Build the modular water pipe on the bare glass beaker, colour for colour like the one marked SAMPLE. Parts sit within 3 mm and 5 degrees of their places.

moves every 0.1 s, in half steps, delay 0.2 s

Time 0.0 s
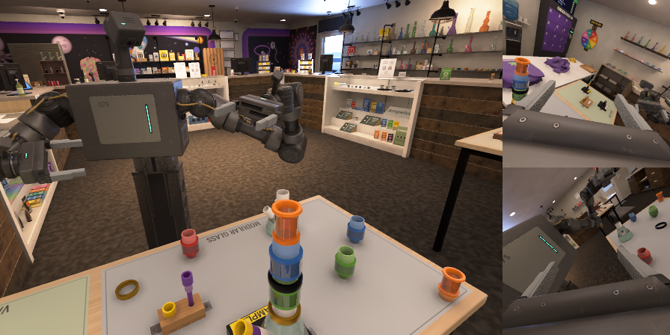C522 R382560421587507550542543420110e280588422 L489534401443507418418482555110e538580490

hold
R500494500 L500494500
R500480500e500482500 L500480500e500480500
R500466500e500464500 L500466500e499466501
R499460501e499456501 L499458501e497460500
R499470501e499468501 L499470501e497470500
L499484501
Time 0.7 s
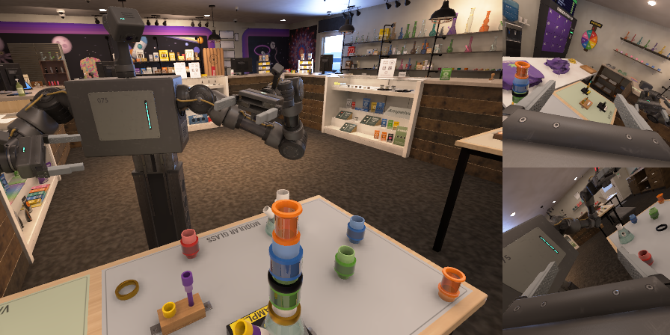C522 R382554421587507550542543420110e280582422 L489528401443507418418482555110e538575490

hold
hold
hold
L500498500
hold
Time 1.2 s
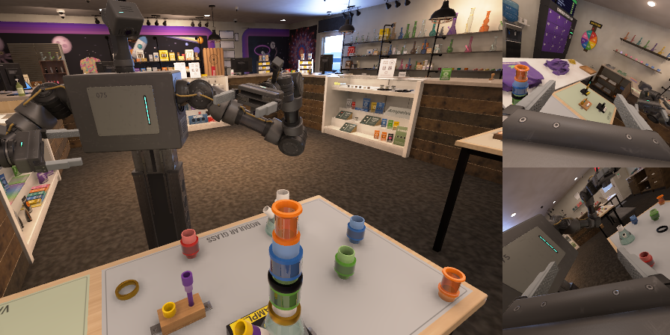C522 R382552420587507550542543420110e280580422 L489526401443507418418482555110e538573490

B500500502
B500500506
B500500512
B500500518
B500500525
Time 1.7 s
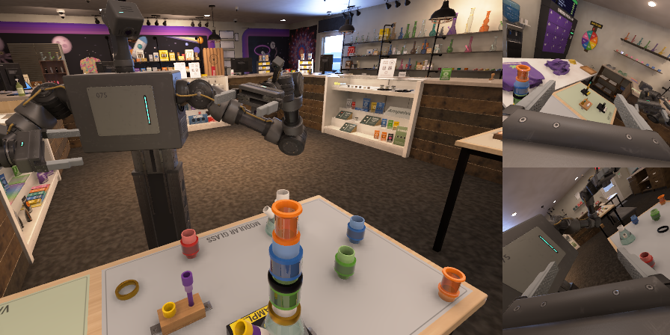C522 R384552420585507552544543421110e281580420 L492526403445507417417482553110e538573492

R501500502 L501500502 B500500531
B500500537
L502500503 B500500541
B500500547
B500500552
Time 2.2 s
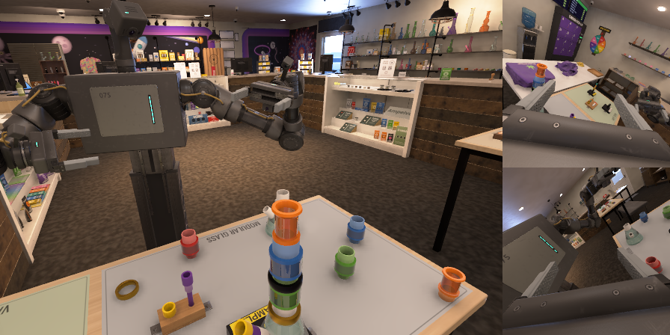C522 R394552421579507561553543427110e292581408 L503526416455507411412482543110e539573511

R503498501 B500500557
B500500561
B500500565
B500500569
B500500573
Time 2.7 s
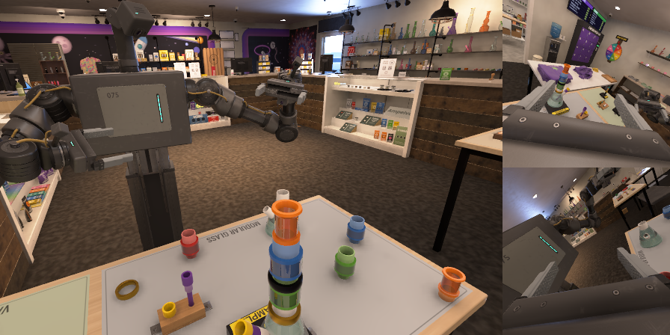C522 R414552424564507576567543440110e317580390 L521526443475507403404482523110e536573543

B500500577
L501500502 B500500580
B500500582
B500500584
B500500586
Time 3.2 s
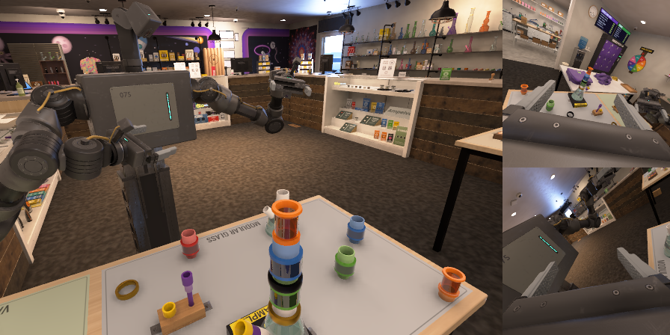C522 R437552435540507591581543461110e354580375 L535526483503507400402482496110e521573583

L498498502 B500500586
B500500587
B500500589
B500500588
B500500589
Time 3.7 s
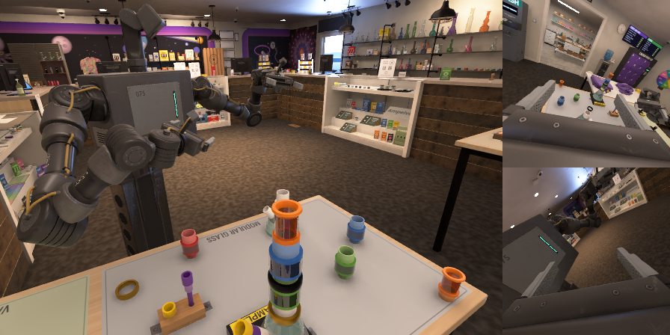C522 R458552455510507599590543488110e398580372 L536526531534507406408482465110e491573622

B500500586
B500500585
B500500584
B500500582
R499500502 B500500578
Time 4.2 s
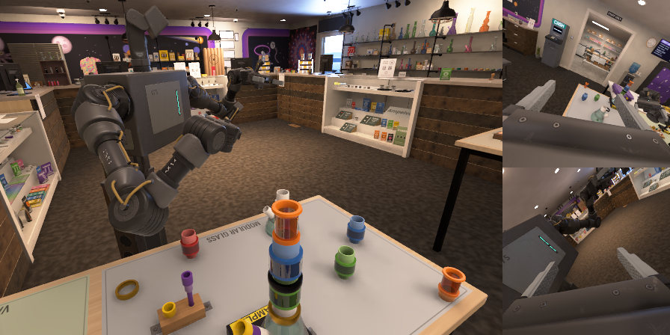C522 R472552480478507597589543517110e441580382 L522526577562507422424482438110e451573649

B500500575
B500500573
B500500568
L501500499 B500500564
B500500559
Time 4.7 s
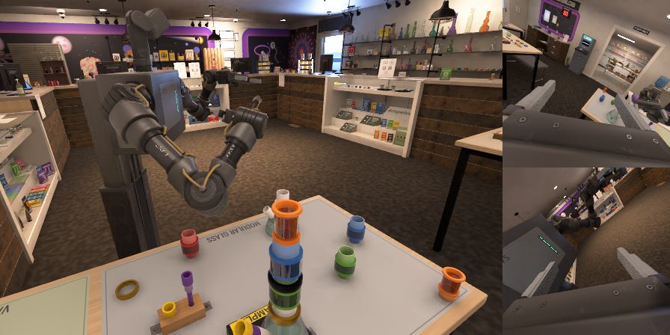C522 R477552505452507588581543541110e474581402 L498526612581507442444482419110e411573661

R500500497 B500500555
B500500550
B500500545
B500500540
L501500497 B500500534
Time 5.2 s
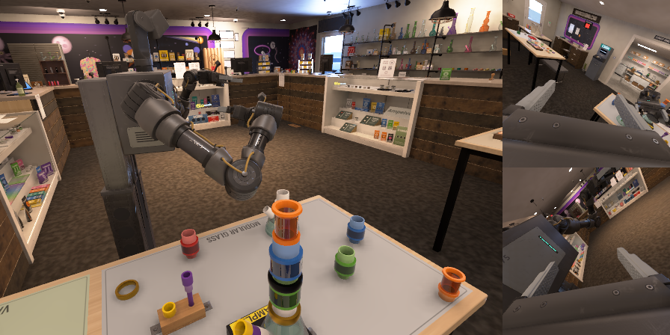C522 R477552524435507576570543557110e494580421 L475526633591507460462482409110e381573663

B500500528
R501500497 B500500522
B500500516
L504498498 B500500510
hold
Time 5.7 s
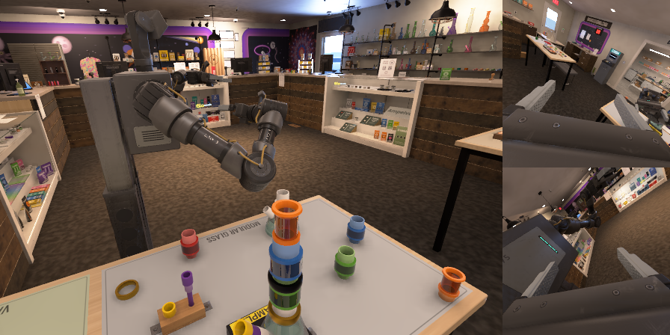C522 R475552531429507570565543562110e502580432 L465526639594507468469482407110e366573662

B504500501
L499500498 B512500500
B522500500
B531500499
B540500499
